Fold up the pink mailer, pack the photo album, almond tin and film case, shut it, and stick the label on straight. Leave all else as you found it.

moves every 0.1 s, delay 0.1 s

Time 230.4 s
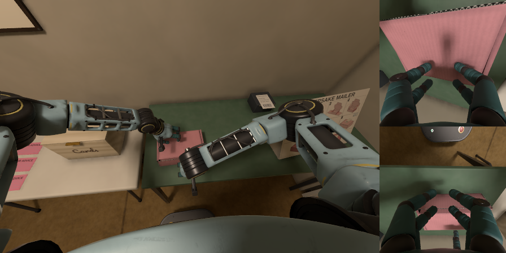C555 R502648298497597524401500488021t519481631i519519631m481519631r481481630e574575307 L480650337531592523406533496041t519529631i519472631m481472631r481528631e411554289 E492555

L500508497t499502500e500511499
L500506498e497512497
Rr500500501 L500504498
hold
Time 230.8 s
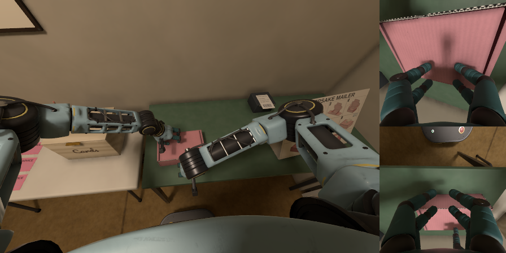C555 R502648298498597524401500488021t519481631i519519631m481519631r481481630e574575307 L480651337531592523406533496041t518528631i519472631m481472631r481528631e411556289 E492555

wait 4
R501500500
Lt501503501
hold
hold
hold
R517493503497500500500t500502500i500498500m500498500r500504499 L500489498t500496500i500504500m500505500r500495500
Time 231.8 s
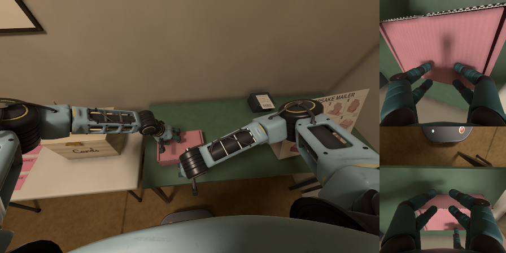C555 R503648298498597524401500488021t519481631i519519631m481519631r481481631e574575307 L480652337531592523406533496040t519528631i519472631m481472631r481528631e411557289 E492555

R534487506493500500500t500509497i500488496m500487496r500514495 L499476497502500500500
R548482509491499499500t500503499i500496499m500495499r500506498 L493464494506499502500t500495500i500504500
R552481509490499499500t500510496i500485494m500485494r500515494 L487461487510499504500t500495500i500504500m500505500r500495500
R551480509490499498500t500497501i500503502m500504502r500495502 L480463482514498506500t500496500i500504500r500496500
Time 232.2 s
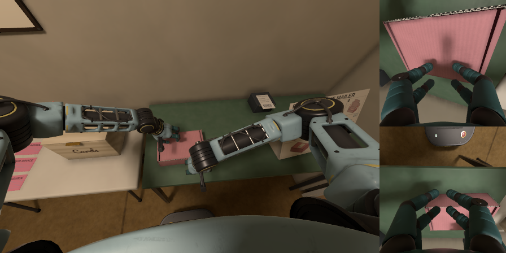C555 R513644300498599517401500488009t519487630i519513629m481512629r481489629e589568303 L478644336530592527405532497032t519524631i519476631m481476631r481524631e406551286 E492555

R551480509490499498500 L477466480516498507500t500499500i500501500m500501500r500499500
R550480509489499498500 L475467479517498507500t500494499i500509498m500509498r500491498
R548482509490499498500r500495502 L476469481517498507500t500499500i500502500m500501500r500499500e477489479
R534487506493500499500i500502501 L483478486512498505500t500494499i500508498m500509498r500491498
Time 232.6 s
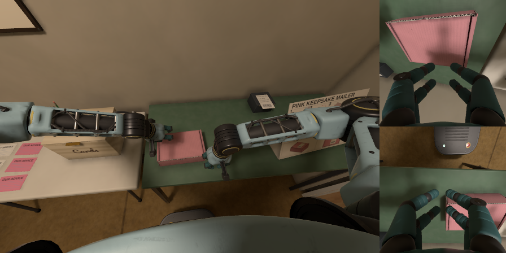C555 R528638303499600507401500487013t519485630i519514630m481515630r481486630e602562296 L472633331523588541403525500026t519521631i519479630m481480631r481521631e398547281 E492555

R518493502496500499500 L491489493507499503500t500502501i500498501m500497501r500503501
hold
hold
L500500499t500501500
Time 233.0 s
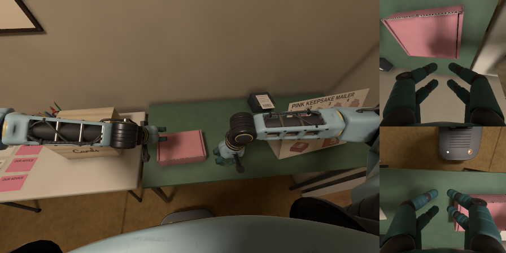C555 R537635305500600500401500486015t519484630i519516631m481516631r481484631e609559291 L467628328519584551402521501023t519520631i519481630m481481631r481519631e394545277 E492555

Lm500499500r500501500
L501499499
L503500502503504502500e500504501
Re499497502 L508501507508511505500e500514501
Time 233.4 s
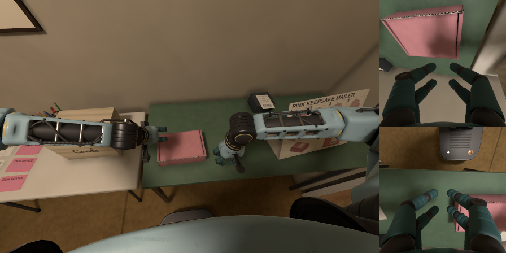C555 R537635305500600500401500486015t519484630i519516631m481516631r481484631e609559291 L467628328519584551402521501024t519520631i519480631m481480631r481520631e394545277 E492555

Re499497502 L513502513514520508500e500525500
L517502519520528513500e499537498
L518501525527533518500e499545495
L514501528533535524500e499552490
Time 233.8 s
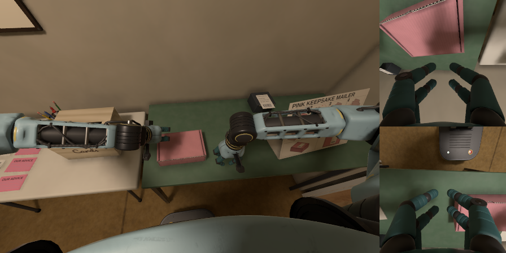C555 R537635305500600500401500486015t519484630i519516631m481516631r481484631e609558291 L472628333523577559404508527024t519520631i519480631m481480631r481520631e394556277 E492555

L507502530537534530500e499558483
L497503528539531537500e499561476
L485506525539526543500e500560469
L474509519537520548500e501556465
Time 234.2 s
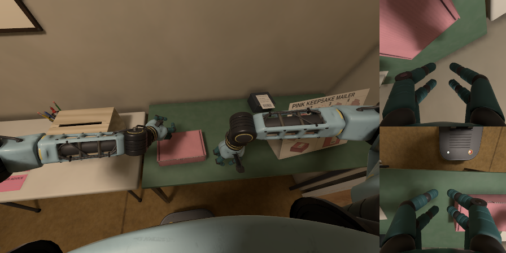C555 R537635305500600500401500486015t519484630i519516631m481516631r481484631e609558291 L474629344526558577427459555024t519520631i519480631m481480631r481520631e394574271 E492555

L466512513533515550500e502549462
R500500499 L463514506527510549500e502542463
L464513501521506544500e502533466
L469512498516504536500e502524472
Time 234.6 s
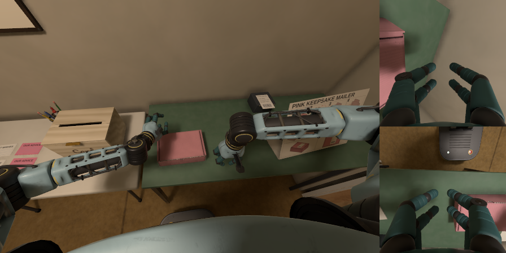C555 R537635305500600500401500486015t519484630i519516631m481516631r481484631e609558291 L464632349514539591474413541024t519520631i519480631m481480631r481520631e394589259 E492555

L478508497510502526500e502516480
L487505497506501515500
hold
hold
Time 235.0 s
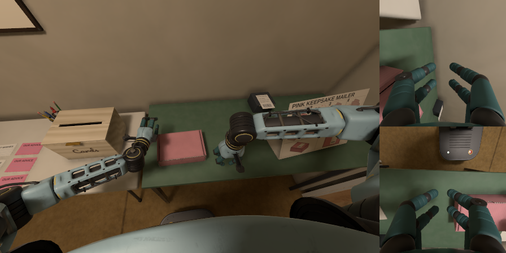C555 R537635305500600500401500486015t519484630i519516631m481516631r481484631e609558291 L456635349507531595502405531024t519520631i519480631m481480631r481520631e394593254 E492555

hold
hold
B500499499
B502494496
B505484491
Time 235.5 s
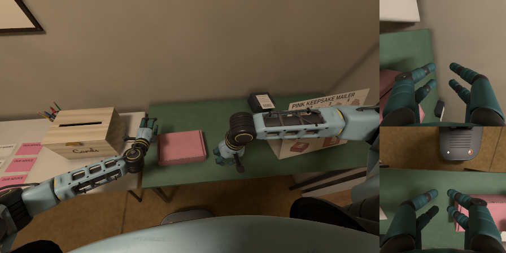C555 R537635305500600500401500486015t519484630i519516631m481516631r481484631e610558291 L456635349506531595502405531024t519520631i519480631m481480631r481520631e395593254 E492555

B508474485
B510464480
B512455475
B514448470
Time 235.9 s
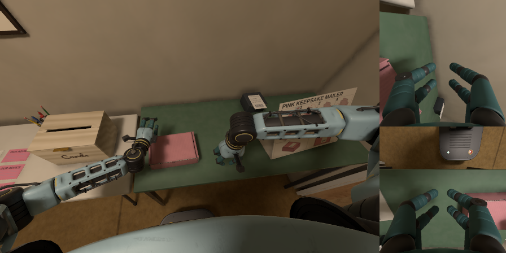C555 R538635305500600500401500486015t519484630i519516631m481516631r481484631e613558291 L457635349506531595502405531024t519520631i519480631m481480631r481520631e399593256 E492555

B516442466
B517438464
B517435463
B517433462
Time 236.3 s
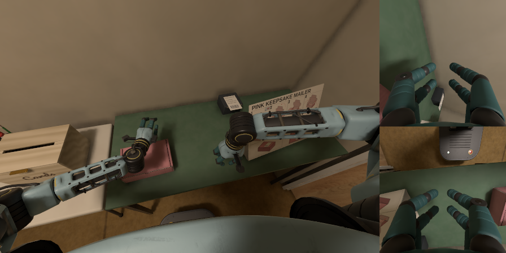C555 R537635305500600500401500486015t519484630i519516631m481516631r481484631e613558291 L456635349506531595502405531024t519520631i519480631m481480631r481520631e399593256 E492555

B517433462
B517436463
B516440465
B515446469
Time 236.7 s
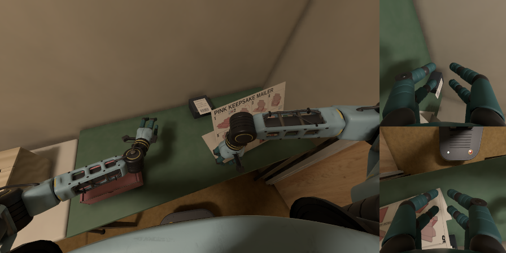C555 R537635305500600500401500486015t519484630i519516631m481516631r481484631e612558290 L456635348506531595502405531024t519520631i519480631m481480631r481520631e397593256 E492555

B513453473
B511461477
B508469482
B506479488
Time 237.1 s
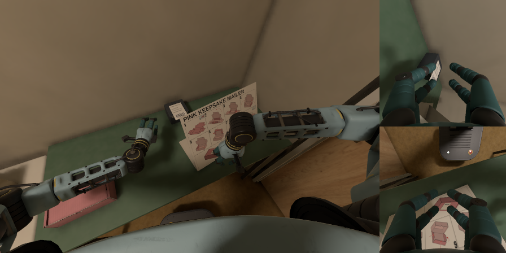C555 R536635305500600500401500486015t519484630i519516631m481516631r481484631e609558290 L456635348506531595502405531024t519520631i519480631m481480631r481520631e395593254 E492555

B503490494
hold
hold
hold
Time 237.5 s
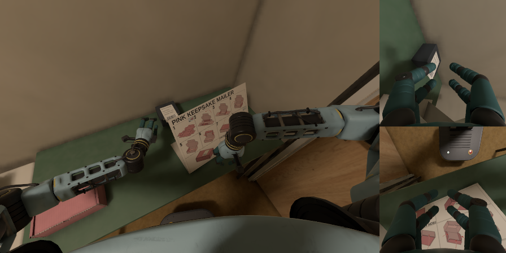C555 R536635305500600500401500486015t519484630i519516631m481516631r481484631e608558291 L456635348506531595502405531024t519520631i519480631m481480631r481520631e394593253 E492555

hold
hold
hold
hold
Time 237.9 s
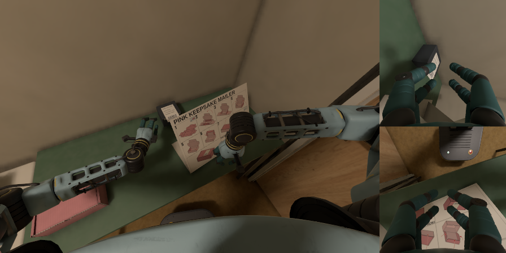C555 R537635305500600500401500486015t519484630i519516631m481516631r481484631e609558291 L456635349506531595502405531024t519520631i519480631m481480631r481520631e394593253 E492555

hold
L506512504502499500500
L513524509503498500500
L519534513504497500500
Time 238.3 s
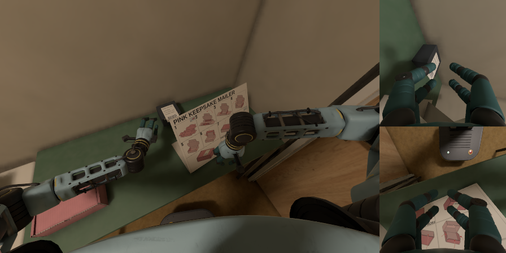C555 R537635305500600500401500486015t519484630i519516631m481516631r481484631e609558291 L457637350506530595502405530024t519520631i519480631m481480631r481520631e398595255 E492555

L520537514504497500500
L520536515504497499500
L520534514504497499500
L519527515504498499500
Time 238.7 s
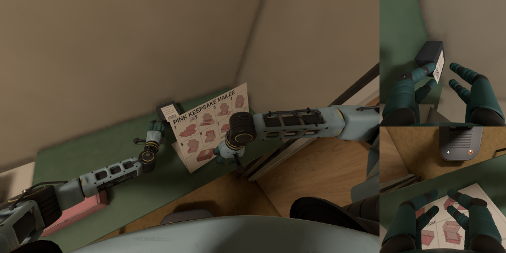C555 R537635305500600500401500486015t519484630i519516631m481516631r481484631e609558291 L464649355503525597501403525024t519520631i519480631m481480631r481520631e410603258 E492555

L518520516503499500500
L516513518
L514508518501500500500
L512504516
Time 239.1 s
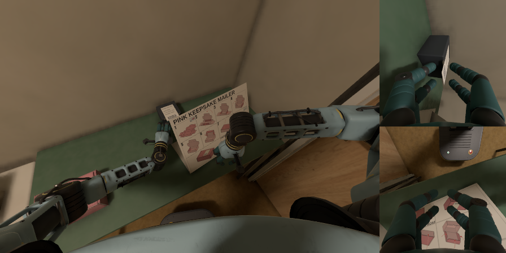C555 R537635305500600500401500486015t519484630i519516631m481516631r481484631e609558291 L470656361501521598500402521024t519520631i519480631m481480631r481520631e421606263 E492555

L510502514
L508500512
L506499511
L504499511
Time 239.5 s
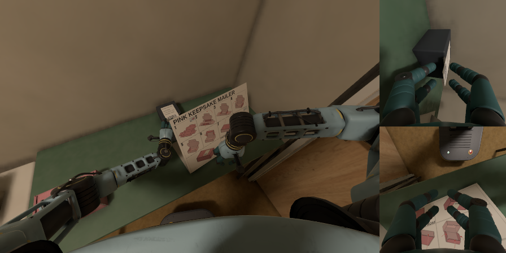C555 R537635305500600500401500486015t519484630i519516631m481516631r481484631e609558291 L473656366501521598500402521024t519520631i519480631m481480631r481520631e427605266 E492555

L504500510
L502500507
hold
hold
